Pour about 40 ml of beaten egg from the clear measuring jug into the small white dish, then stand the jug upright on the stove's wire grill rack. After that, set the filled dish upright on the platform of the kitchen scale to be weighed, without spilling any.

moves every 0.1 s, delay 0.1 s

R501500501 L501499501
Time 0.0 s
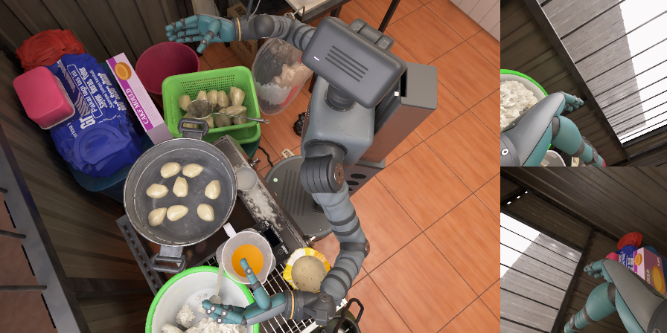C569 R453659398435485426424510565096t515488623i521606624m504606625r487607622l472604602e528711456 L482679248426483566567494574096t515512623i521394624m504394625r487393622l472396602e570729274

R501498501 L501498501
R501495501e500495500 L501494500e500495500
R502490500e500490500 L501490500e500490500
R502485500e501485500 L502485501e500485501
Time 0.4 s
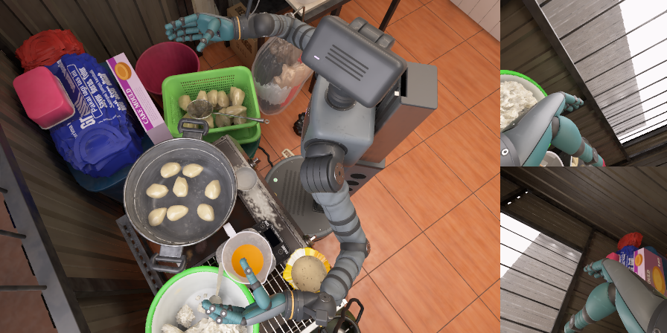C569 R453657398435485426424510565096t515488623i521606624m504606625r487607622l472604602e528710456 L482678248426483565567494574096t515512623i521394624m504394625r487393622l472396602e570728274

R501481501e500481500 L502481501e500481501
R501477501e499478500 L501477501e500478499
R501473501e496476499 L501473500e500476496
R501476501e498478499 L501475500e500478498
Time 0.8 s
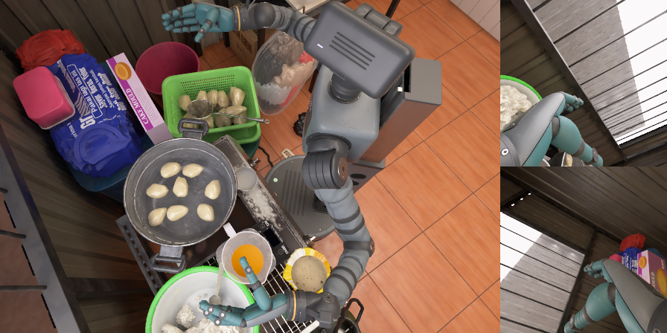C569 R453648398435485426424510565096t515488623i521606624m504606625r487607622l472604602e528702456 L482669249426483565567494574096t515512623i521394624m504394625r487393622l472396602e570720273

R502478501e499479500 L501478501e500479499
R502480501e500481500 L501480501e500481500
R502479501e500480500 L501479501e500481500
R501481500e501481500 L501481501e499481501
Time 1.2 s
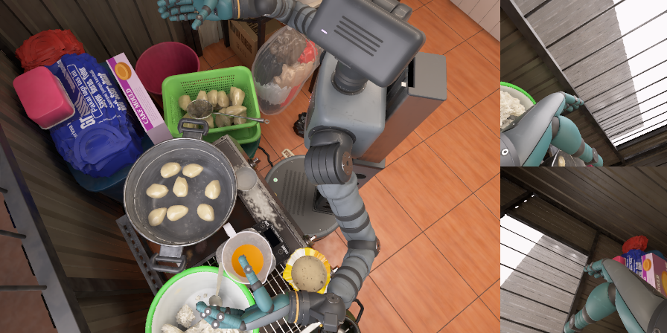C569 R453638398435485426424510565096t515488623i521606624m504606625r487607622l472604602e527692456 L482659248426483565567494574096t515512623i521394624m504394625r487393622l472396602e570710273

R501480500e500480500 L501480501e500480501
R501479501e500479500 L502478501e500479500
R502479501e500480500 L502479501e500479500
R502479501e500480500 L501479501e500480500
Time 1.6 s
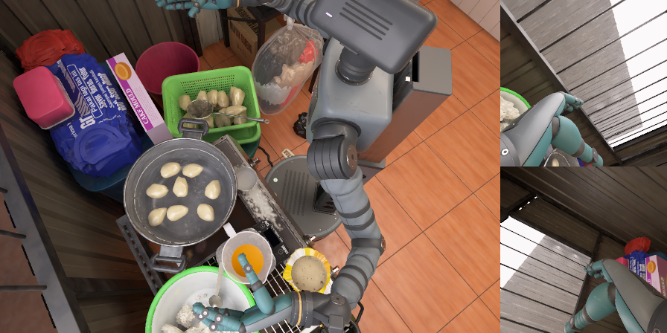C569 R453628398435485426424510565096t515488623i521606624m504606625r487607622l472604602e527681456 L482649249426483566567494574096t515512623i521394624m504394625r487393622l472396602e570699273

R501480501e500481500 L501480500e500480500
R501480501e500480500 L501479500e500480500
R501479501e500480500 L501479501e500480500
R502479501e500479500 L502479501e500480500
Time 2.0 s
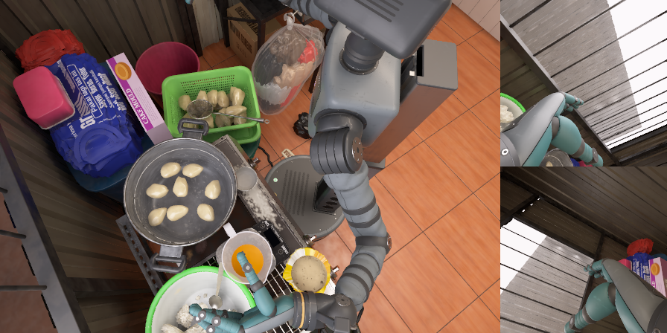C569 R453620398435485426424510565096t515488623i521606624m504606625r487607622l472604602e527674456 L482641248426483565567494574096t515512623i521394624m504394625r487393622l472396602e570692273

R502480501e500480500 L502480501e500480500
R502481501e500481500 L501480501e500481500
R501482501e500482500 L501481501e500481500
R501482501e500482500 L501481501e500482501
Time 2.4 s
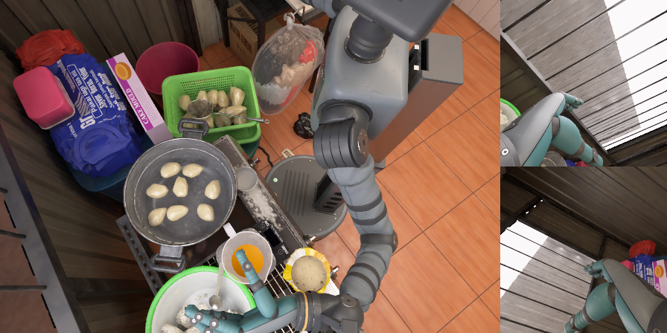C569 R453611398435485426424510565096t515488623i521606624m504606625r487607622l472604602e527665456 L482632248426483565567494574096t515512623i521394624m504394625r487393622l472396602e570684273

R501481501e500481500 L502481500e499481501
R502480501e500480500 L502480501e499480501
R502481500e501481500 L501481501e500481502
R502485501e503484500 L501485501e500483503
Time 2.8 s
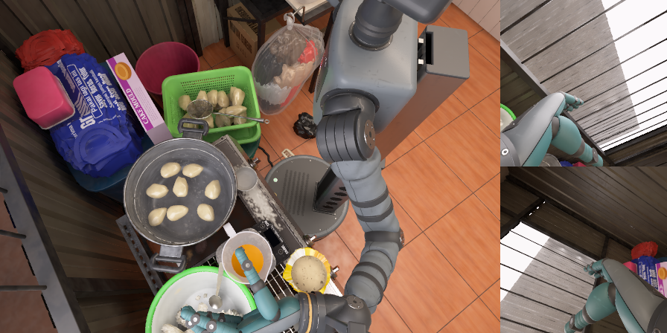C569 R453602398435485426424510565096t515488623i521606624m504606625r487607622l472604602e528655456 L482623249426483565567494574096t515512623i521394624m504394625r487393622l472396602e570673273

R501491501e503490500 L502491500e500489503
R501496501e501495500 L502495501
L501498501
hold
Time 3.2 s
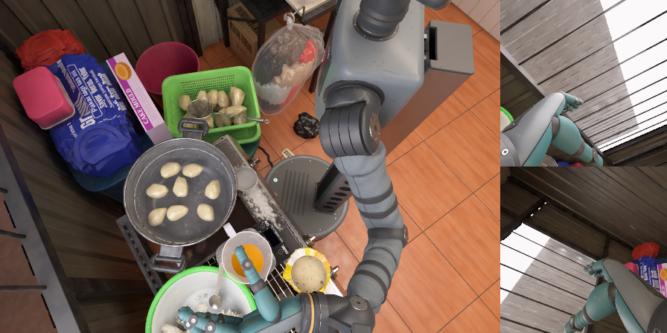C569 R453600398435485426424510565096t515488623i521606624m504606625r487607622l472604602e529652456 L482621249426483565567494574096t515512623i521394624m504394625r487393622l472396602e570670274

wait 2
Li500499500
R502499501 Lt500505498i500493497m500497498r500499500
Lt500513493i500485492m500489494r500493496l500497498
Lt500519488i500480487m500483489r500487492l499491494
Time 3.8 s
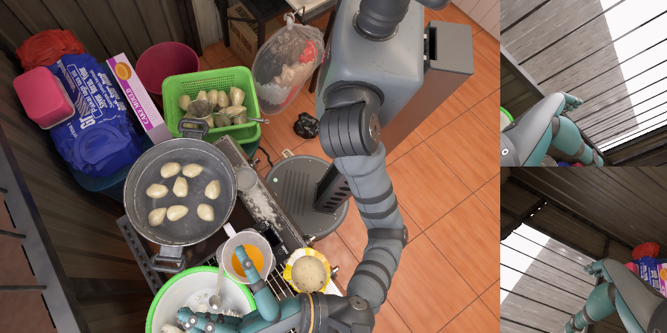C569 R453600398435485426424510565096t515488623i521606624m504606625r487607622l472604602e528652456 L482621248426483565567494574096t515517621i521389622m504390623r487391621l472395602e570670274

Lt500518487i500482486m500484488r500485489l498483486
Lt499512490r500485488l498483484
Lt500506494i500494494m500492493
Lt500502497r500493494l499495494
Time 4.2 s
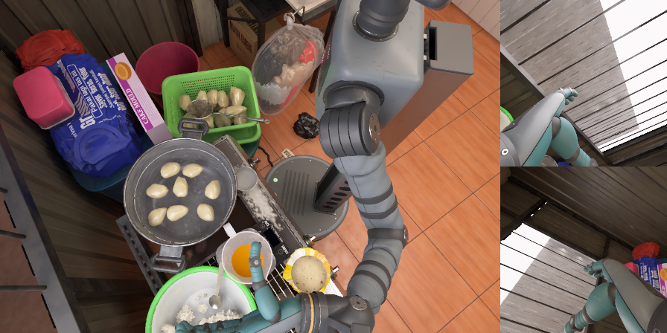C569 R453600398435485426424510565096t515488623i521606624m504606625r487607622l472604602e528652456 L482621248426483565567494574096t515535608i521372609m504374611r487374608l470378587e570670274

hold
hold
L500500501
L497500501500499501500
L493501500e500499499
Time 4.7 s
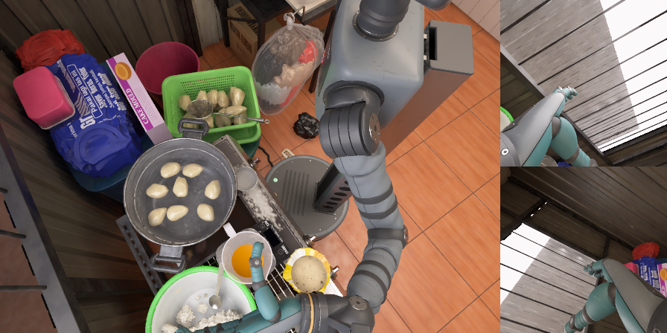C569 R453600398435485426424510565096t515488623i521606624m504606625r487607622l472604602e528652456 L481621248426483565567494574096t515536606i521370607m504370608r487369604l469375584e570670274

L490503500500499502500e501498498
L487504501500498502500e501498498
L484505502501497503500e500499498
L481506502501496503500e500499498
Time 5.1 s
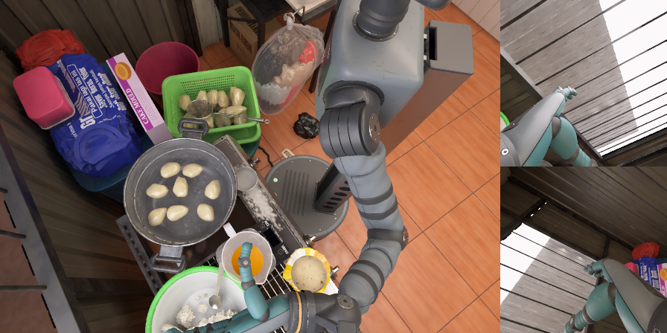C569 R453600398435485426424510565096t515488623i521606624m504606625r487607622l472604602e528652456 L476622248425480563565496576096t515536606i521370607m504370608r487369604l469375584e569670273

L480509503500495503500e500498497
L479511505500495503500e500497497
L479513506500495503500e500497497
L479515508500494503500e500497497
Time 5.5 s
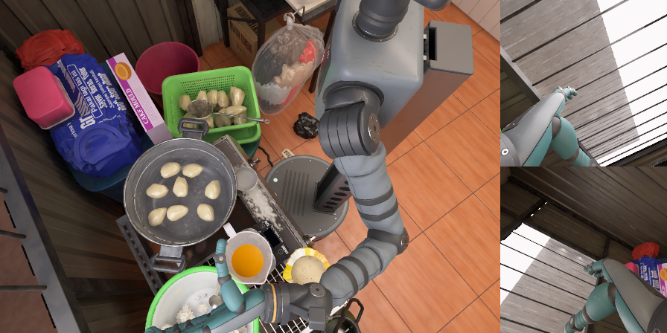C569 R453600398435485426424510565096t515488623i521606624m504606625r487607622l472604602e528652456 L466627250422476558560499580096t515536606i521370607m504370608r487369604l469375584e569669272

L480518510501493503500e500497497
L482520512501492503500e500497497
L485523514500492503500e501496496
L488525516500491503500e501495495
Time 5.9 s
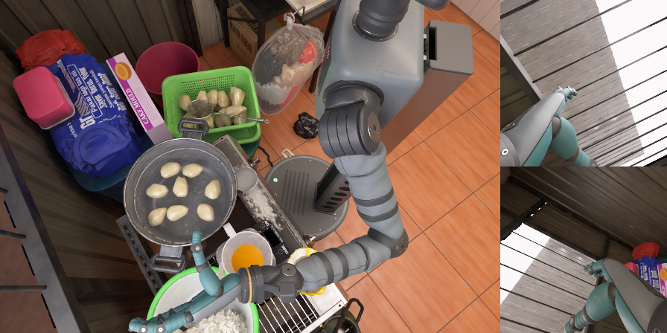C569 R453600398435485426424510565096t515488623i521606624m504606625r487607622l472604602e528652456 L457634253418472550552500585096t515536606i521370607m504370608r487369604l469375584e569669271

L492527516500490502500
L498525518500491502500e501495496
L502526519501490501500e501494494
L507527520500489501500e500495495
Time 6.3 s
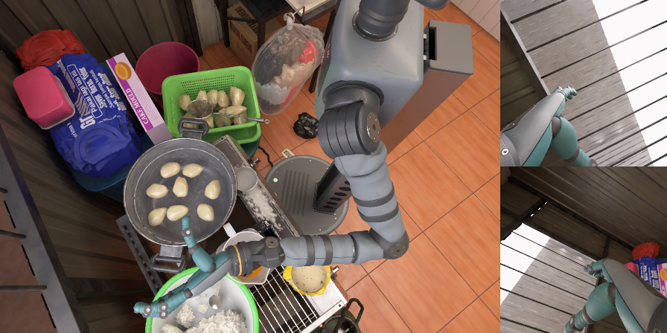C569 R453600398435485426424510565096t515488623i521606624m504606625r487607622l472604602e528652456 L453646261413469537538502592096t515536606i521370607m504370608r487369604l469375584e569667270

L512526519500489500500e500497497
L516524519500490500500e501497497
L520523518501490499500e500497497
L524522517501489499500e501496497
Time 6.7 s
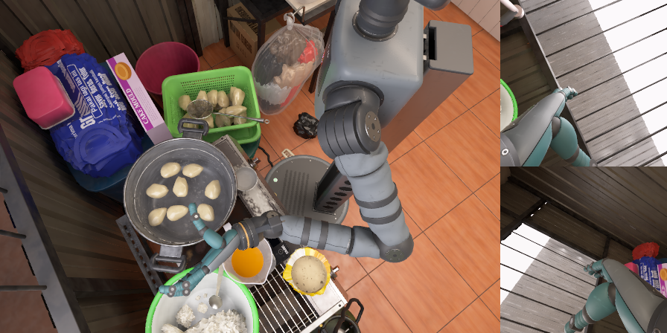C569 R453600398435485426424510565096t515488623i521606624m504606625r487607622l472604602e528652456 L457657268408469524524501597096t515536606i521370607m504370608r487369604l469375584e570666269

L527520515500489499500e500497498
L529517514500490498500e501497498
L530515512500490498500e501497497
L530513510500490498500e500497498
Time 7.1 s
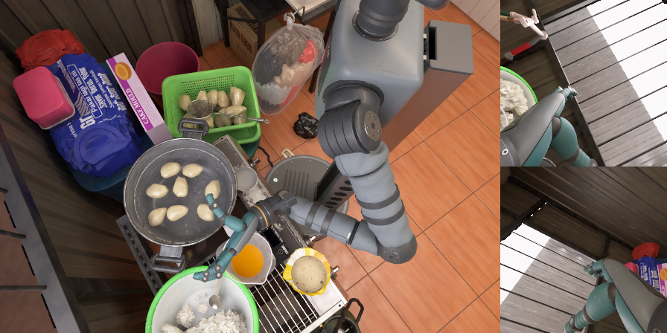C569 R453600398435485426424510565096t515488623i521606624m504606625r487607622l472604602e528652456 L470667274404472506506500600096t515536606i521370607m504370608r487369604l469375584e571664268

L530511508500491497500e500497498
L529509507501491497500e502497497
L527507506501492498500e500499499
L524505504500493498500e500498499
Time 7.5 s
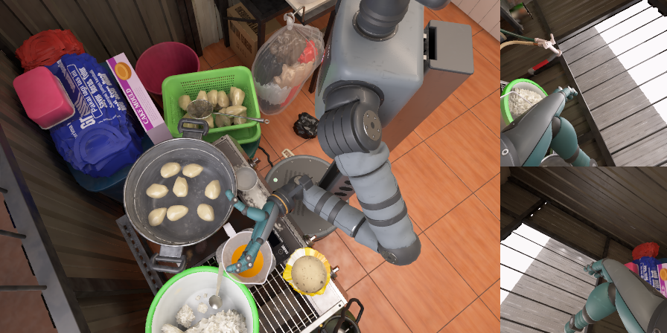C569 R453600398435485426424510565096t515488623i521606624m504606625r487607622l472604602e528652456 L482672277403476493493499600096t515536606i521370607m504370608r487369604l469375584e571663267

L521504503500494498500e500499499
L518503503500495498500e500499499
L514502502500497499500e500499499
L509501501500498499500e500499499
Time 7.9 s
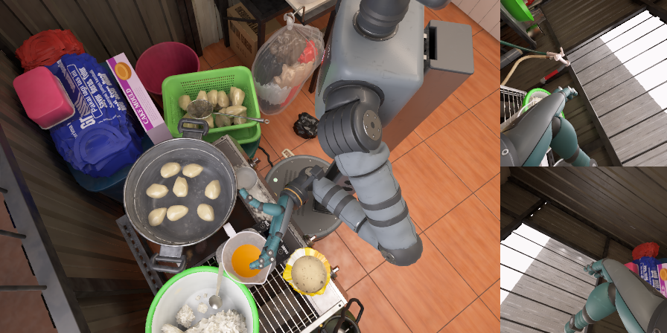C569 R453600398435485426424510565096t515488623i521606624m504606625r487607622l472604602e528652456 L492674278403481483483500599096t515536606i521370607m504370608r487369604l469375584e572662267

L505500500
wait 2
L501500500
hold
L502500500
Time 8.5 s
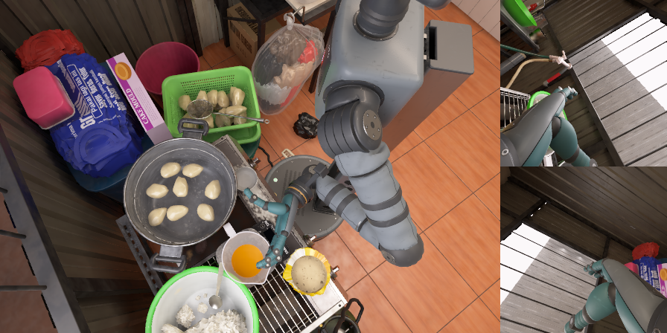C569 R453600398435485426424510565096t515488623i521606624m504606625r487607622l472604602e528652456 L494674278403481482482500598096t515536606i521370607m504370608r487369604l469375584e572661267

hold
L502500500
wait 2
L504504498500500499500t500499501i500501500m500501501r500501501
L507509495501500497500t500497503i500503503m500503503r500503503l501502502
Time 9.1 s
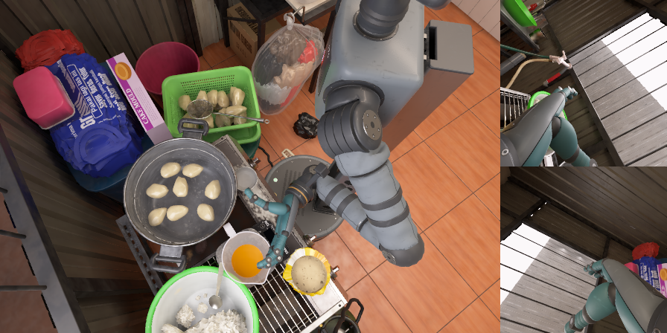C569 R453600398435485426424510565096t515488623i521606624m504606625r487607622l472604602e528652456 L494674278403481482482500598096t515536606i521370607m504370608r487369604l469375584e572661267

L512516492501500493500t500497502i500503502m500501500
L516524489502500490500t500491506i500507504m500503501r500505505l501504505
L520532486502500487500t500497503i500504503m500504504l501502502
L521537484503501486500i500503504m500503504r500505504l501502503
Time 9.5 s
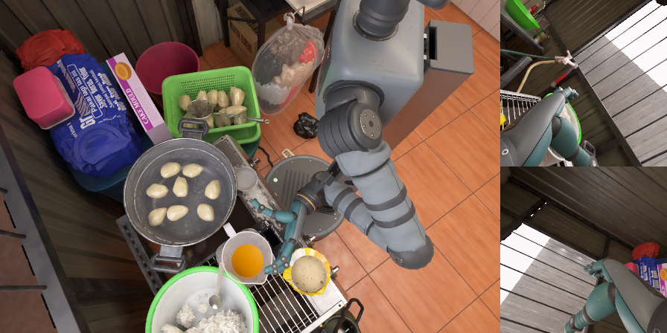C569 R453600398435485426424510565096t515488623i521606624m504606625r487607622l472604602e528652456 L499684274402493482482500598096t515530611i521376611m504373610r487374609l470378587e574657265

L520542485503501487500t500500502i500502503m500503504l501503503
L516544488502500490500t500498502i500503502m500504503e499504502
L511540493501499493500t500497502e497512506
L506534497501500496500t500496502i500504502m500502501
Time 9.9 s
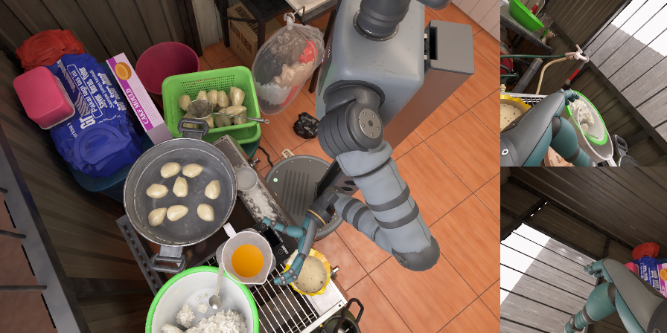C569 R453600398435485426424510565096t515488623i521606624m504606625r487607622l472604602e528652456 L507703268402511483483500599096t515529613i521379614m504378615r487378612l471381591e575655264

L503525499501500498500t500501500i501500500
L501515500t500497501i500502501m500502500
L501507501t500501499i500498499m500500501
Lm500499500
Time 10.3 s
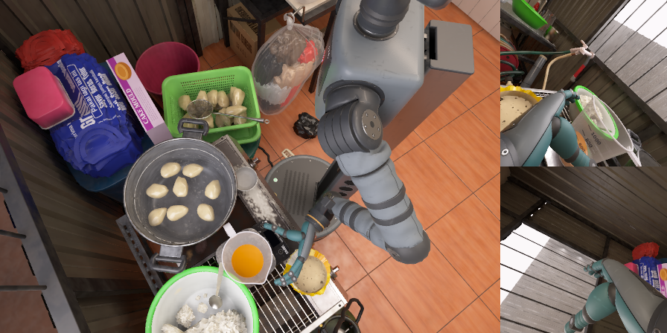C569 R453600398435485426424510565096t515488623i521606624m504606625r487607622l472604602e528652456 L508712267402513483483500599096t515526615i521381615m504380615r487378612l471382591e575660268

L501500500m500499500
hold
Lt501500500i500501500r500501501l500501501
L498501499i500501501m500501501
L493503498t501498502i500502502m500503502r500503502l500501501
L486505497t500496502i500502501m500501500l500502502
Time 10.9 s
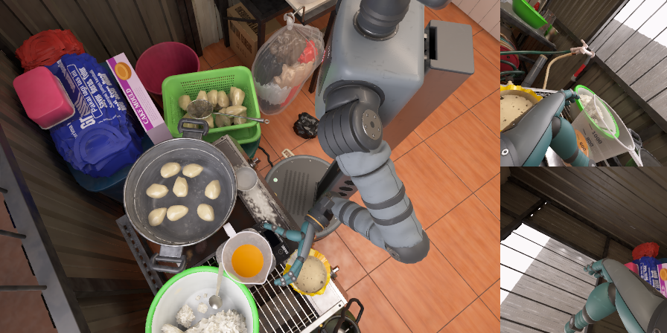C569 R453600398435485426424510565096t515488623i521606624m504606625r487607622l472604602e528652456 L507713267402514483483500599096t515527614i521380615m504379616r487378612l471382591e574661268

L480506496t500498501i500503501m500502501l500501501
L479505496t500498500i500503501r500501501l500502502
L480504496t500492503i500505502m500503501r500501501
L485503497500500499500t500485506i500508504m500505501
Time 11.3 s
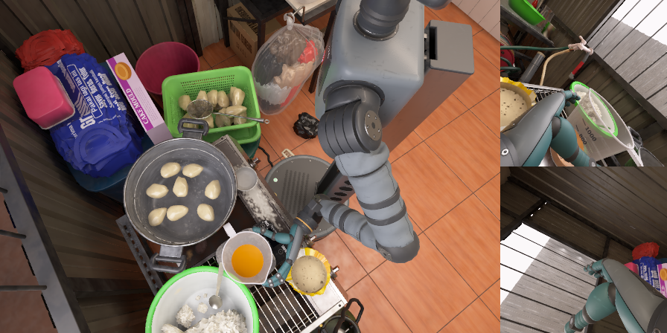C569 R453600398435485426424510565096t515488623i521606624m504606625r487607622l472604602e528652456 L499715266402513483483500599096t515524616i521383616m504381617r488381614l471384593e571664269

L489501498t500501501i500497499m500499500r500501501
L492500498t500501500i500497499m500500501
L494500499t500495501i500501500m500502501
L497500500t500505498i500499500m500500501
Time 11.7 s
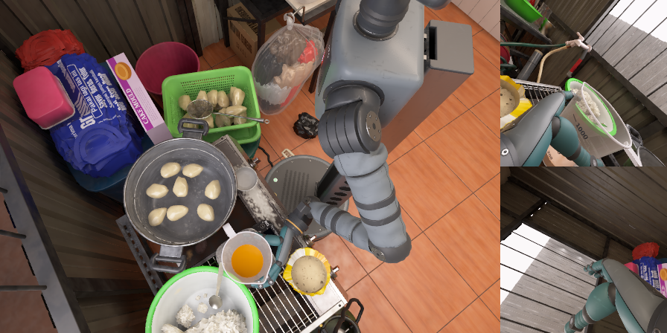C569 R453600398435485426424510565096t515488623i521606624m504606625r487607622l472604602e528652456 L493716265402514483483500599096t515518619i521384617m504382618r488382615l471385594e568666269

L500500500t499507497
Lt500509496
Lt500501500i500502501m500502502r500504502l500503502
Lt501491505i500508505m500508505r500509505l500508506
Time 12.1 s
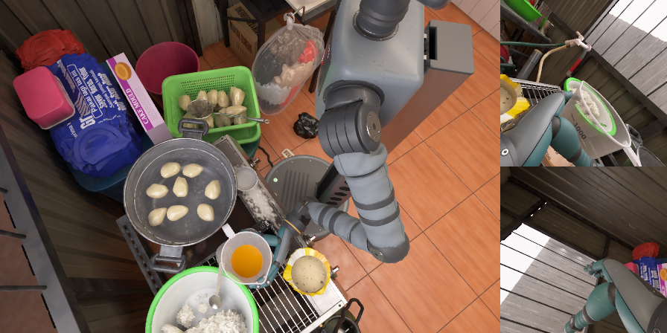C569 R453600398435485426424510565096t515488623i521606624m504606625r487607622l472604602e529652456 L492716265402514483483500599096t515523616i521383617m504383619r488382615l471385594e568667269

Lt500489507i500511507m500513506r500513506l500511508
Lt500492504i500501500m500513504r500512504l501511507
Lt501500499i500505502m500500499r500504502l501504503
Lt502492502i499507503
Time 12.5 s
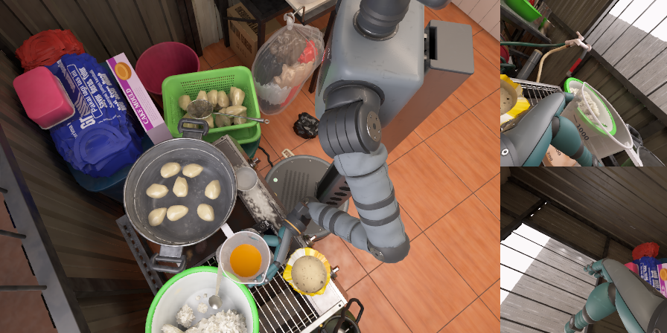C569 R453600398435485426424510565096t515488623i521606624m504606625r487607622l472604602e529652456 L492716265402514483483500599096t514523618i521385620m504392624r488395621l472396602e568667269

Lt500493501i500505502m500499499
Lt500490503i500508504m500505503r500501500l500503502
Lt499493503i500508504
Lt499493503i500510504
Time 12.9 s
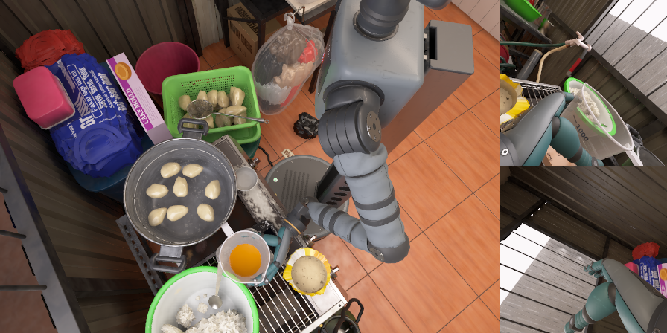C569 R453600398435485426424510565096t515488623i521606624m504606625r487607622l472604602e528652456 L492716265402514483483500599096t515517620i521387621m504393625r488395622l472398604e568667269

Lt499492502i500513505r500501500
L500499501500501500500t500491502m500502500
L502495501500503500500
L505491503500505500500
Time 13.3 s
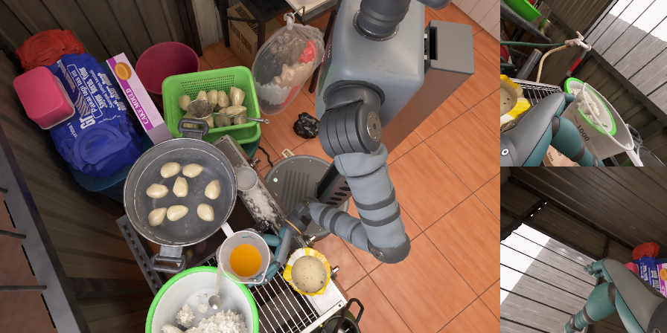C569 R453600398435485426424510565096t515488623i521606624m504606625r487607622l472604602e528652456 L493716265402514484484500599096t515516621i521387621m504394625r488396622l472399604e568666268

L510487510501508500500t500491502i499514505m500504500r500502500e503484487
L515485520502511501500t501490503e504482487
L518488531505513502500t501488503i499515505m501504501r500503501
L518493541507514503500
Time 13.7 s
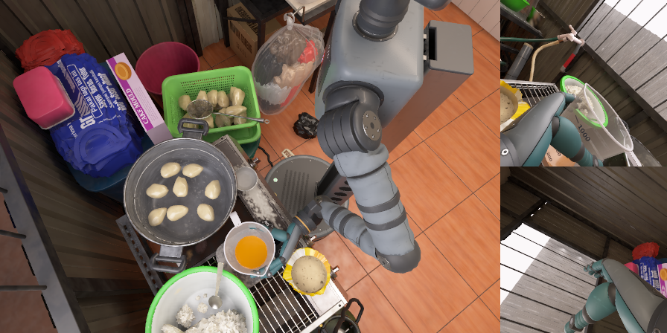C569 R453600398435485426424510565096t515488623i521606624m504606625r487607622l472604602e528652456 L497711271401514498498498600096t514516621i521389622m503394625r487397621l472399604e569660264

L518496546508514503500t501485504m501504501
L517497545508514503500
L514497542508515502500t501483504i500514505m500506501
L511498539509516501500
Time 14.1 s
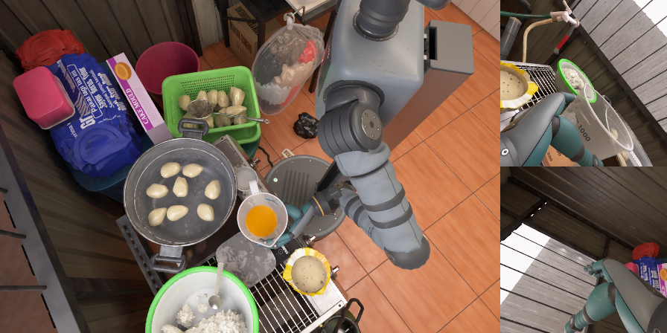C569 R453600398435485426424510565096t515488623i521606624m504606625r487607622l472604602e528652456 L506709294403509524522484596096t514516621i521388622m504394625r487397622l472399604e574658265

L508498535509516501500t501481504i499516506e494500496
L505497531509515500500t501480504i499519506
L503497527509515499500t501479504i499518506m501507501
L502498525509515499500
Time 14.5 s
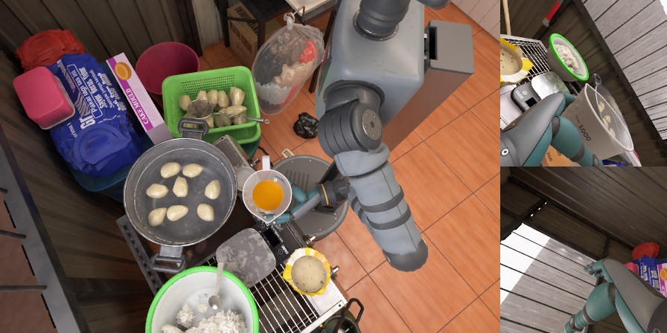C569 R453600398435485426424510565096t515488623i521606624m504606625r487607622l472604602e528652456 L508708307410506543540473587096t514516621i521386621m503395626r487397622l472399604e572658264

L501498524508515498500
L500498524509516498500
L501498524509516498500
L500498523509515499500
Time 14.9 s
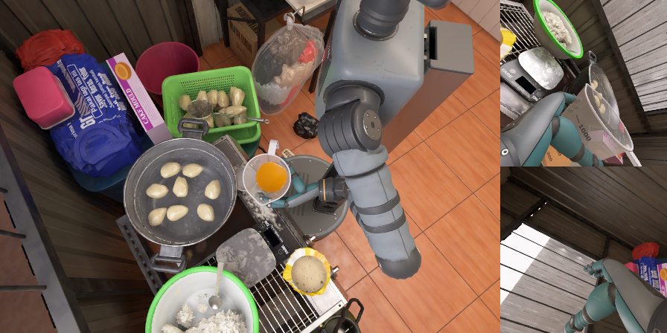C569 R453600398435485426424510565096t515488623i521606624m504606625r487607622l472604602e528652456 L509707319423501564558461571096t514516621i521386621m504395626r487397622l472399604e567657261

L500499523509515498500
L500500523509515497500
L499503523510514497500
L498506522511513496500
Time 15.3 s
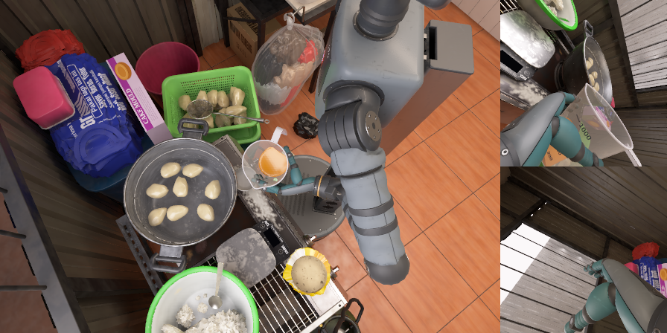C569 R453600398435485426424510565096t515488623i521606624m504606625r487607622l472604602e528652456 L509707331441492580571448548096t515515622i521385620m504393625r487396622l472399604e560658258

L498510519511512494500
L498514517511510493500
L497518515512509492500
L496519514512508491500t500481503i498521508r500504501
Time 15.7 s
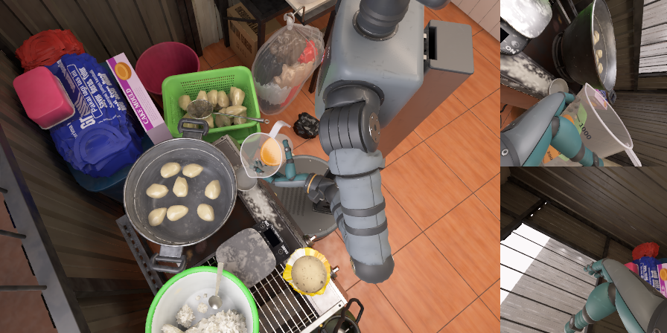C569 R453600398435485426424510565096t515488623i521606624m504606625r487607622l472604602e528652456 L509712339452484586571436528096t515515622i521385620m504393625r487396622l472399604e556661259

L496518511511507491500
L497516509510506492500
L498512506507504494500t499483502i499521507m501510501r501506501
L499508504504502496500
